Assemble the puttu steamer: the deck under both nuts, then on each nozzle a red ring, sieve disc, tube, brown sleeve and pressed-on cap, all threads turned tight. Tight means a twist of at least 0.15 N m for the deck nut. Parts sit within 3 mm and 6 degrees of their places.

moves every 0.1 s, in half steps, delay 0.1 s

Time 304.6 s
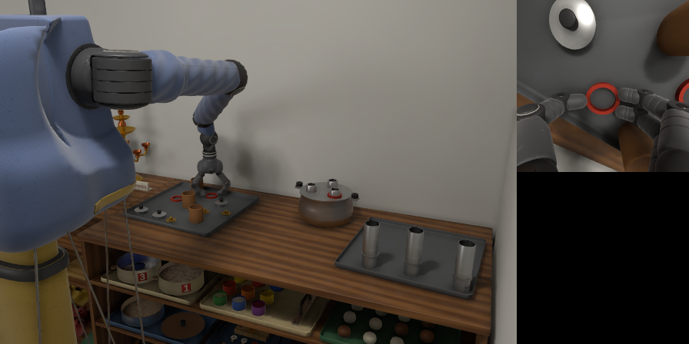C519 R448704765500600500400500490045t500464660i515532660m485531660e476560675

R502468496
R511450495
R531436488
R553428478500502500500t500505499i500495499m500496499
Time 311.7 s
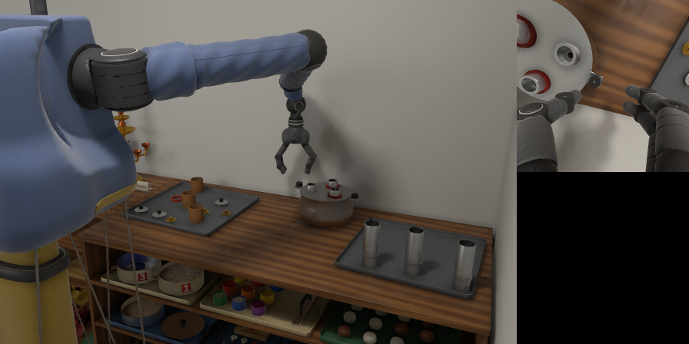C519 R530663730501600500402501521074t500451677i515548678m485547678e533535629

R367520528501498502500e465524548
R367520528e461524551
R367522528e457524553
R368518530
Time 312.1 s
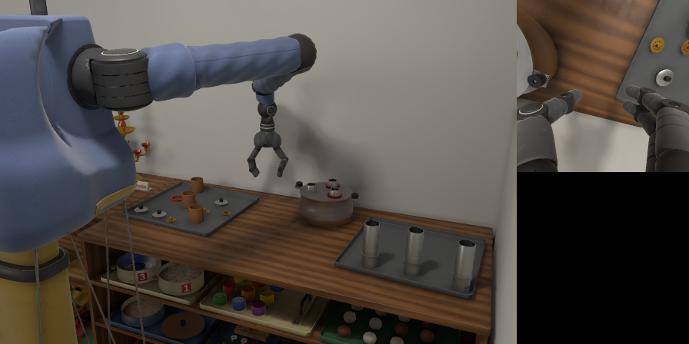C519 R502668737500600500402500520074t500451677i515548678m485547678e526538639

R370520528500498500500
R367522528
R367520528
R368520527500498503500e435524560
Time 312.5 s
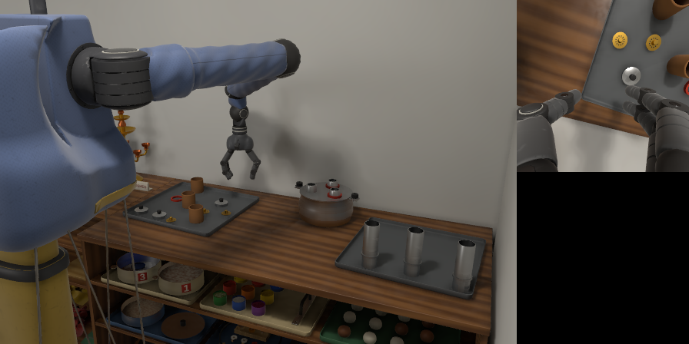C519 R475673743501600500402501519074t500451677i515548678m485547678e514544651

R368520527e429520562
R370520528
R367522528
R368526527500498500500
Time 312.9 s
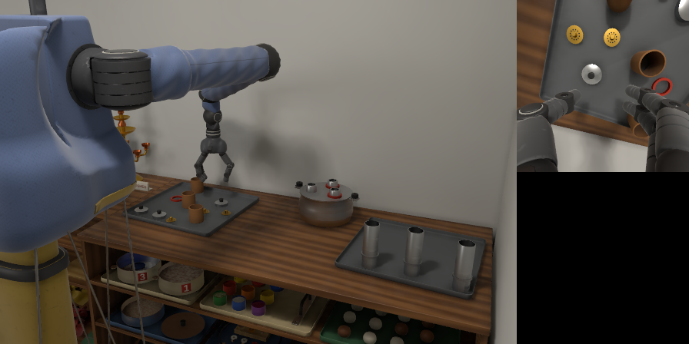C519 R443679750500600499402500518074t500451677i515548678m485547678e498548664

R371530527
R376536527e407538548
R382544525e404540545
R404548521e418542533
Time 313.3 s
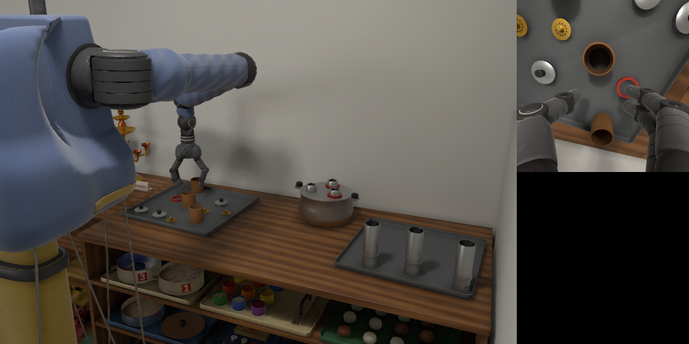C519 R421686755500600499402500517074t500451677i515548678m485547678e478556674

R429556512
R463548507
R486540501
R497520500
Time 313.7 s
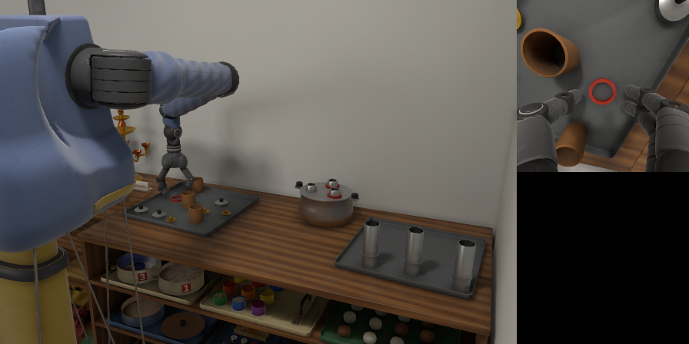C519 R411697757500600499402500517074t500451677i515548678m485547678e468564677

hold
R499498498
hold
hold
hold
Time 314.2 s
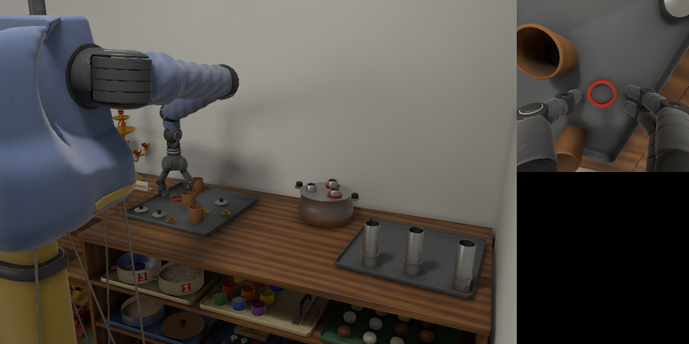C519 R411698757500600500402500517074t500451677i515548678m485547678e468565677

hold
R502498499
hold
hold
hold
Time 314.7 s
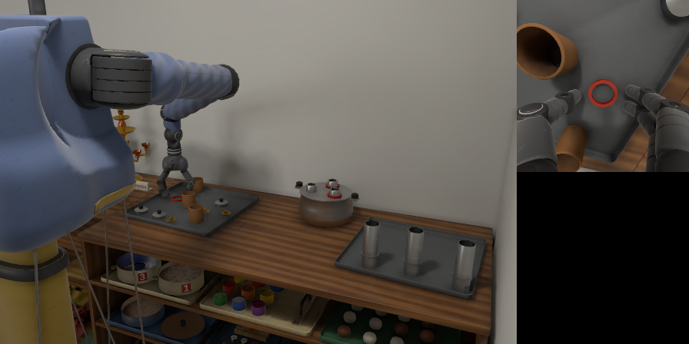C519 R411698757500600500402500517074t500451677i515548678m485547678e469565677

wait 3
R497508500t500505494i500494493m500495494
R497516500
R496516498t500505493i500494493m500495493
R496510498t500505492i500496492m500496492
R497508500t500505493i500496493m500496493
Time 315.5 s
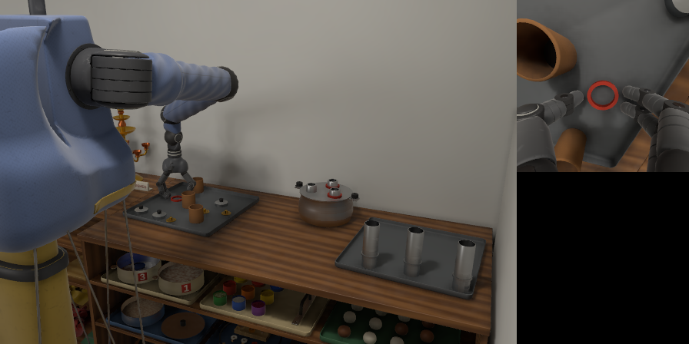C519 R411701757500600500402500517062t500457670i515541670m485541671e468567677

R497508500t500503494i500496492m500496492
R497510500t500502497i500496494m500496493
R497510500t500501497i500495496m500495495
R497506500t500502497i500495498m500495497
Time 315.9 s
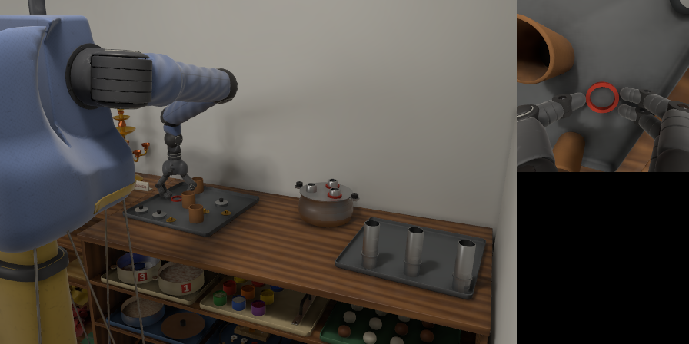C519 R411704757500600500402500517051t500462663i515535661m485535661e467569677

R496504498t500502496m500496499
Rt500503498i500495500m500495500
Rt500499502i500500499m500499500
Rt500501503i500499500
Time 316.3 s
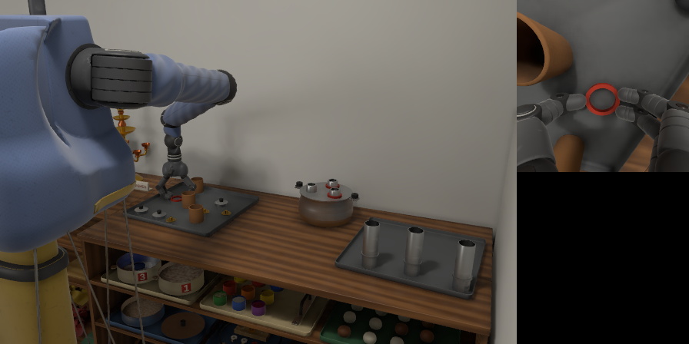C519 R411705757500600500402500517045t500463659i515531660m485531660e467569677

Rt500503501i500498499m500499499
hold
Rt500504497i500497499m500497499
Rt500505497i500496499
R497494500m500496499
R499484498i500495499
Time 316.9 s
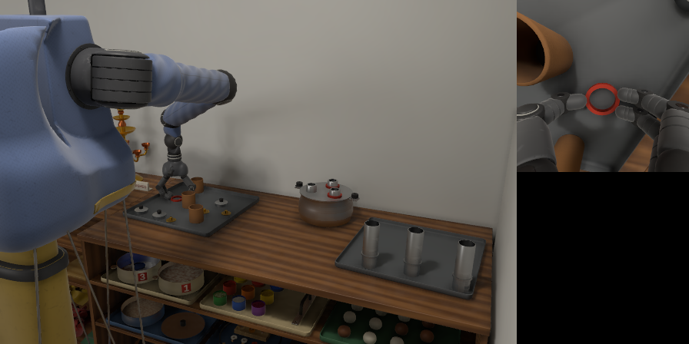C519 R411704757500600500402500517044t500464659i515531660m485531660e467569677

R500468497t500505499
R505452496
R523432491
R543416484
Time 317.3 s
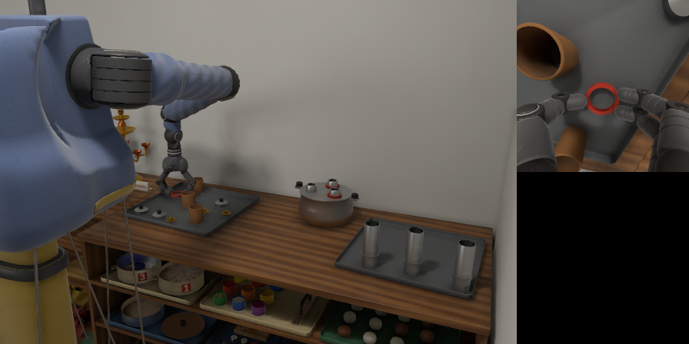C519 R413695756500600500402500517044t500464660i515531660m485531660e472563676

R568416475500498500500e571442475
R592424467e584440463
R606436462
R614448459
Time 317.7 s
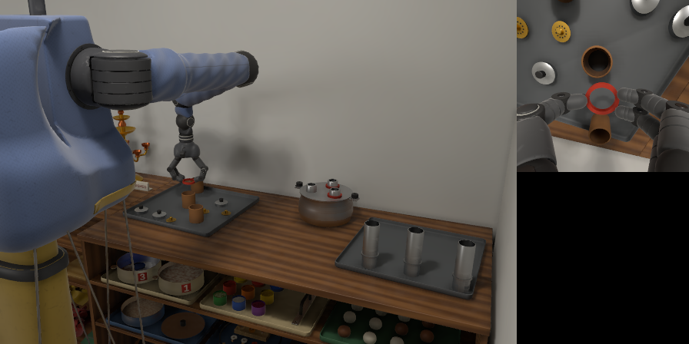C519 R435678749500600501401500516044t500464660i515531660m485531660e491550668

R616462459497498500500
R619468460
R618474458500498500500
R620478457500498500500e574472438
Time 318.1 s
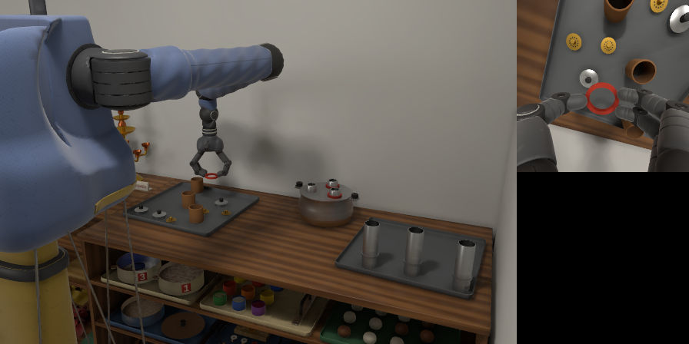C519 R457673741500600501401499515044t500464660i515531660m485531660e510545655

R620478457499498498500
R618478458499498498500
R620482457
R621480459500498500500e556484434
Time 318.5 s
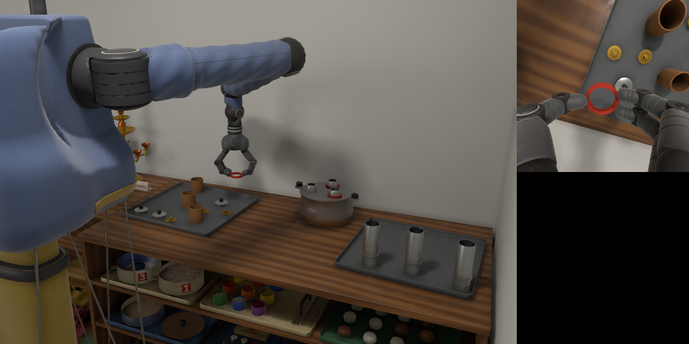C519 R487668731500600501401500514044t500464660i515531660m485531660e524540641

R620478457e550480439
R620480454499498498500
R621476459499498498500
R619486455
